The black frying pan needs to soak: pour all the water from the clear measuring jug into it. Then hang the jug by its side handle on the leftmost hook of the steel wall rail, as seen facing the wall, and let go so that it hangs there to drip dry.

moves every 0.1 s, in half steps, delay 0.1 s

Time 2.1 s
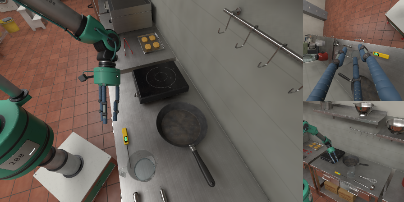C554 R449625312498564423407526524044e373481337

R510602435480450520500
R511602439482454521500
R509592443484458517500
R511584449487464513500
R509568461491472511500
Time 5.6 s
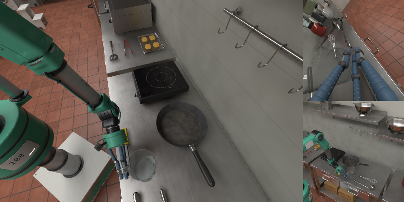C554 R459670271525550417404504473017e401512325

hold
hold
hold
hold
hold
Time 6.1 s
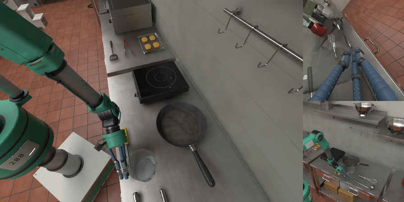C554 R459670271525550417404504473017e401512325

R500496500
R500490500
R498476500
R500462502
R503448506
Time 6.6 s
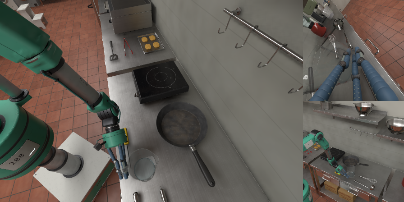C554 R459665271525550417404503473017e399509325

R509440511
R513442515
R513454515
R509472511
R506484505
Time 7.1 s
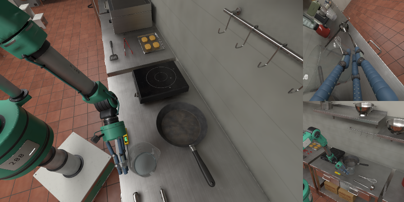C554 R462654274525550417404503473017e393500326

hold
hold
R500498502500500496500
hold
hold
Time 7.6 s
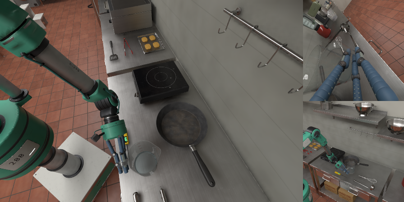C554 R462653275525550417404504473017e393500326

R500496500
R502494500500498500500
R504488500499494506500
R506482501497488510500
R512474501495484516500
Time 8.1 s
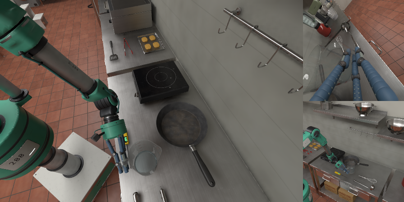C554 R463651275527550418406497467017e391498325

R518468504490480521500
R524466504488478523500
R528466504488476523500
R534466505486476523500
R538466505484476523500
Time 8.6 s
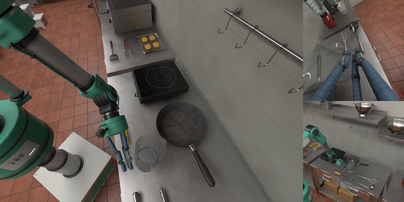C554 R471642276532548418418470450017e390493325

R541470508482476522500
R545470510482476521500
R549472514482476521500
R551474517482476521500
R554476521480476518500
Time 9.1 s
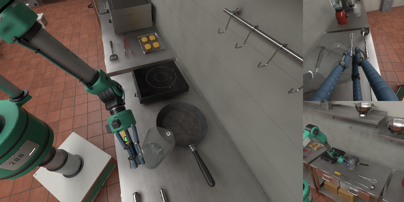C554 R482636278539542418437447443017e392493326

R556478523478476518500
R556482527477476516500
R554482529477478516500
R545488532477482516500
R539488532477488516500
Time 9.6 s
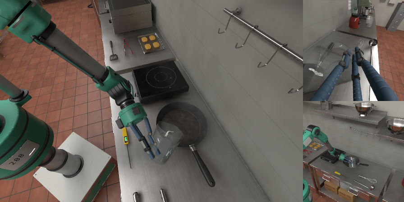C554 R497631286548532418461424448017e397498330

R530492529479492514500
R522494526481496512500
R514496521483498511500
R512498519485500509500
R511498517487500507500
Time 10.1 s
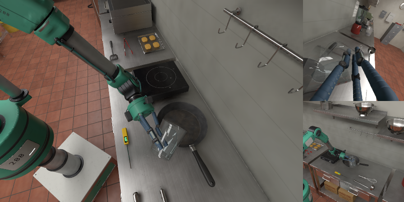C554 R502631292547523415472412461017e402504336

R509500515490500505500
R509498513492500505500
R505498510492500505500
R505498510492498505500
R507498511492498505500
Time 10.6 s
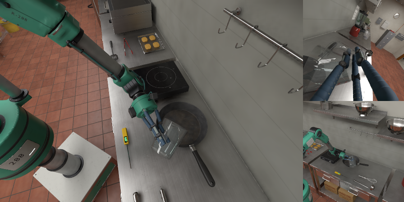C554 R504631295546519413477408468017e405509339

R507498511493500505500
R507500511493500505500
R507500511492500505500
R507498511492500505500
R507500513494498503500
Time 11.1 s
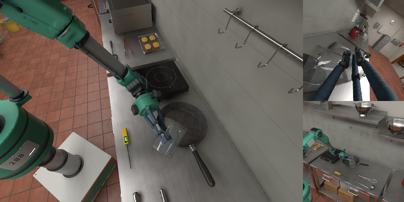C554 R507631298545514412483404476017e407513342

R507500513494498503500
R507500511492500505500
R509500513489500507500
R509498515490500505500
R509494515490500505500
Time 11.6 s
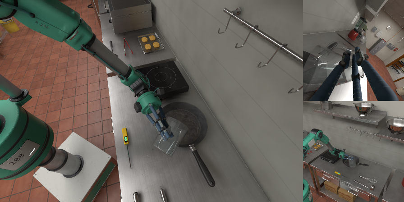C554 R509631302544509411488402484017e410517345

R511492517489500507500
R512492519489500507500
R514488521487498507500
R514486521487498509500
R514486523485500511500
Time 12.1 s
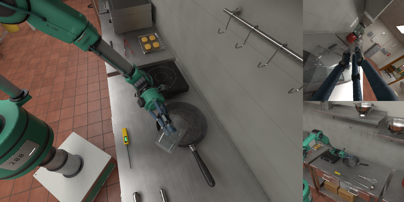C554 R512629307544503410497400495017e412521348

R518484526483500511500
R519484530481500510500
R519486532481498510500
R521488532483498511500
R516490525485500509500
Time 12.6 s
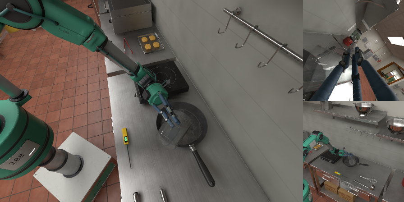C554 R517626314544494410506401510017e414527352

R513492515490500505500
R505496507494500503500
R502498502
hold
hold
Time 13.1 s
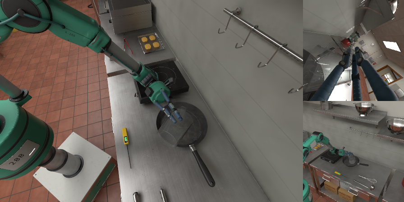C554 R519625317544490411509402515017e415529354

hold
hold
R500496500502498500500
R500492500506498497500
R500478502515496491500
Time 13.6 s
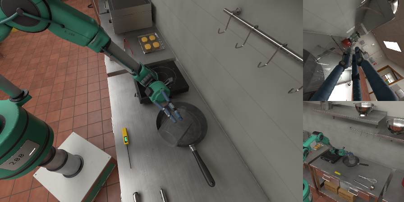C554 R519624317545492411508401513017e414528353

R501468506523494484500
R505452512534490479500
R510442521542484478500
R515430531544476480500
R518424542542470482500
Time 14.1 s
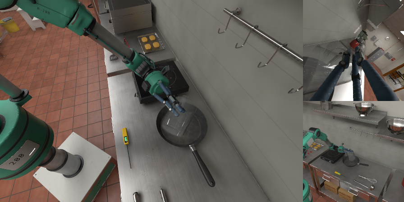C554 R521611321556509418490402482017e403508350

R523420554539466487500
R527418563535460491500
R530412571531456493500
R534414575528452496500
R541416578524452500500
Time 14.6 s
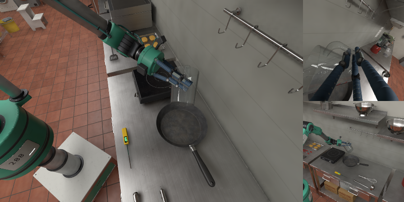C554 R530587340584526453497415448017e382483341

R549420577522454502500
R560434570518460502500
R567446560512466501500
R566462546508474501500
R561474532504484500500
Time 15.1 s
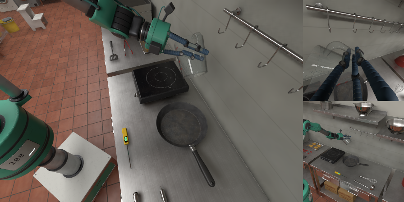C554 R546573356593531482514422439017e377477334

R549484518502490500500
R535490511500494500500
R518496504
R510498501
hold
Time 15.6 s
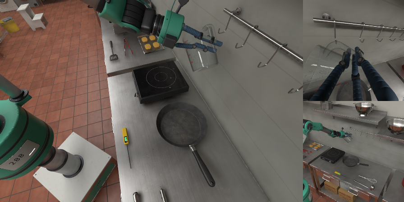C554 R552572358594531485517422440017e381479334

hold
hold
hold
hold
R504498500
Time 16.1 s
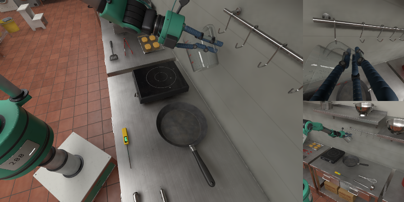C554 R552572358594531485517422440017e381479334

R512498503
R528498504
R538498507
R541496508
R535498509500500498500
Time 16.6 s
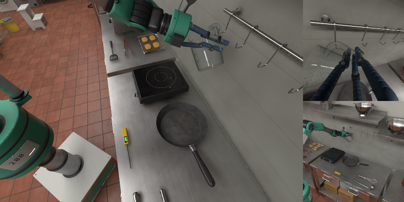C554 R560572360594531485517422440017e386483336

R529502509
R523508508
R514512503
R504516500
R500518500
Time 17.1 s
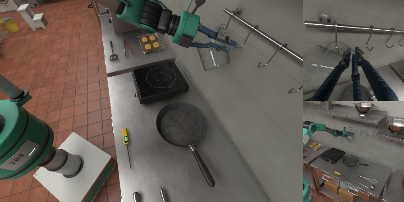C554 R565575361594531485516421440017e391487337

R498518500
R500514500
R498508500
R498502500
hold
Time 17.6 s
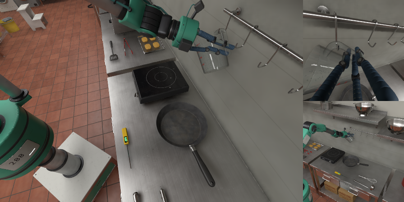C554 R565578361594531485516422440017e392488338

hold
R498502500500500500527
hold
hold
hold
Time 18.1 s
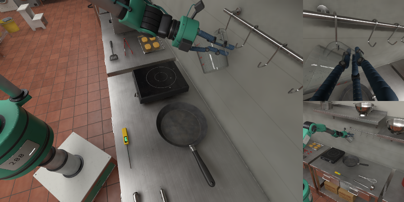C554 R565578361594531485516422440017e392488338

hold
hold
hold
hold
R498498500
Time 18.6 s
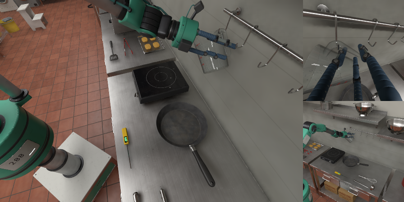C554 R565578361594531485516422440044e392489338

R494496499
R480492502
R461486507
R441478511500500500503
R425474511
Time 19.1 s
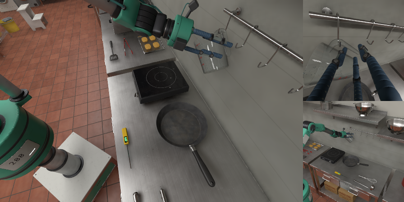C554 R557575362594531485516422440044e386484337

R413470512500502500540
R404468514500502500540
R408470516500500500540
R421474513500500502540
R443484507500502502540
